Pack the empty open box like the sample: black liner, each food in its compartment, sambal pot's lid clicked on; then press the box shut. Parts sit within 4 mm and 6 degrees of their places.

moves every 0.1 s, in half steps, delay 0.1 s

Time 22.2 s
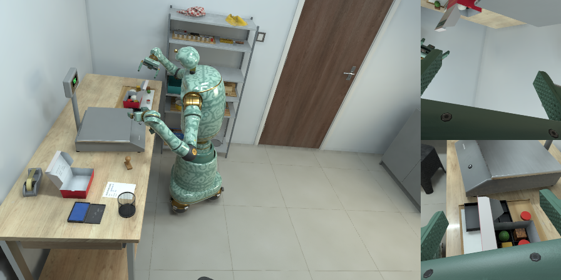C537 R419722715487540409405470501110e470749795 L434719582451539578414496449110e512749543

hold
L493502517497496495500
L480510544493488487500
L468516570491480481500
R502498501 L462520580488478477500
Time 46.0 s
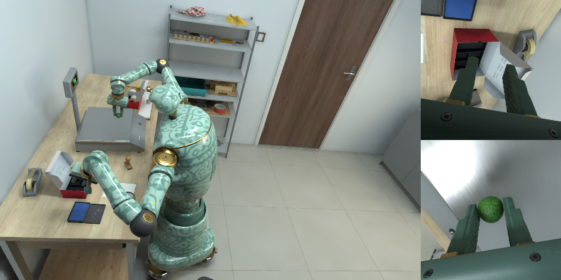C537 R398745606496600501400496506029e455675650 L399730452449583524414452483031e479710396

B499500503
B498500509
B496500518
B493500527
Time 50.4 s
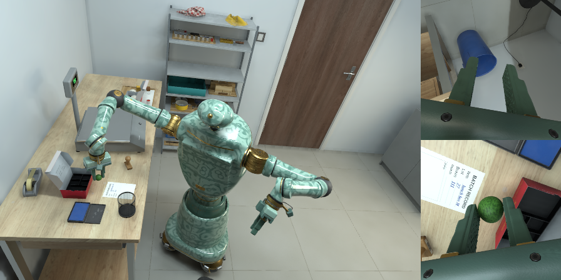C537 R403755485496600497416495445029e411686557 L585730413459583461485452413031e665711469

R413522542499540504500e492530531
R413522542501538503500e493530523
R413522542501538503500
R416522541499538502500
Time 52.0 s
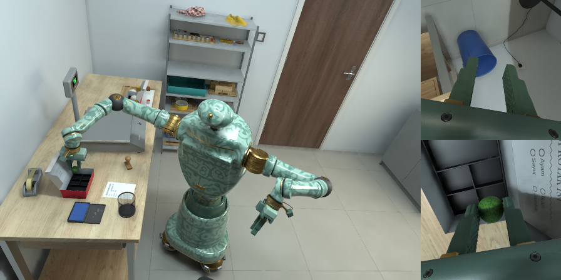C537 R370767505493600499401493492029e409697567 L585730413459583461485452413031e665710469

R496550513
R501558504
R501554503
R500542500
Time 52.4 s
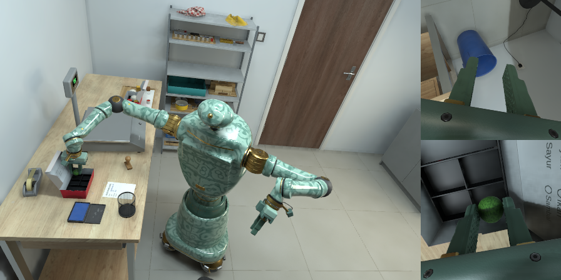C537 R369778507493600500401493491029e409701566 L585730413459583461485452413031e665710469

R500524500
hold
hold
hold
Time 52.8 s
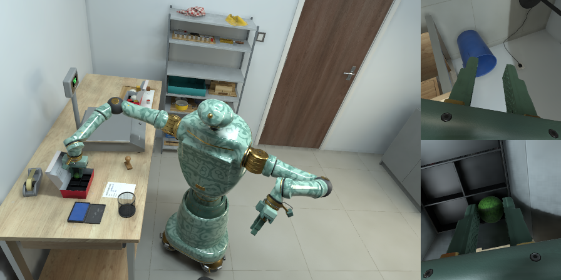C537 R369781507493600500401493491029e409701565 L585730413459583461485452413031e665710469

R500500500
R500500500500500500506
hold
hold
hold
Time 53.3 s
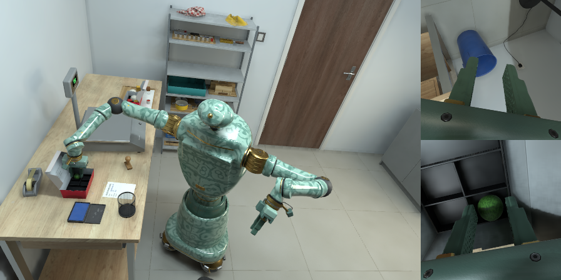C537 R369781507493600500401493491035e408701565 L585730413459583461485452413031e665710469

R500494500
R500488500
R500470500e501502511
R501448503e503498516
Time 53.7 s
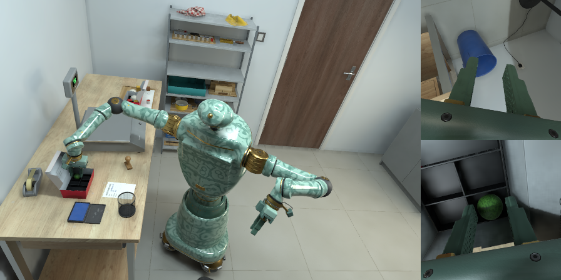C537 R369780507493600500401493491035e409701566 L585730413459583461485452413031e665710469

R503440503499502502500
R507446504499504504500
R519450512500508508500
R535448521498514514500
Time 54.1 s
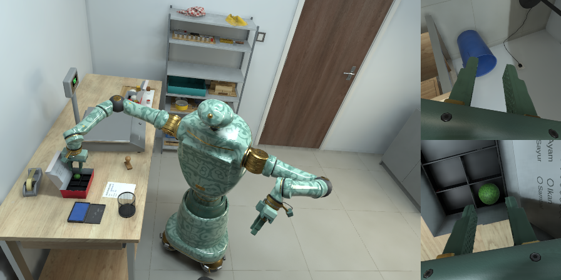C537 R370768508491600499401491493035e410701572 L585730413459583461485452413031e665711469

R545446531494518519500
R547448536493518521500e518620558
R540450546493520521505e523612541
R526450565493524523500e531572549
